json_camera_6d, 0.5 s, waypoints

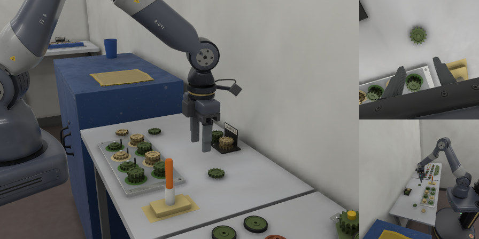R 53 57 893, 0 93 36, 39 33 -86, 54. Base. Camera 1275, -1 -93 -36
{"arm": {"position": [0.053, 0.057, 0.893], "rotation": [0.922, -0.141, 0.361, 0.387, 0.330, -0.861], "gripper": 0.054}, "base": [0.000, 0.000, 0.000]}

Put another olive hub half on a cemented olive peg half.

{"arm": {"position": [0.097, 0.116, 0.923], "rotation": [0.899, -0.162, 0.407, 0.438, 0.321, -0.840], "gripper": 0.054}, "base": [0.000, 0.000, 0.000]}
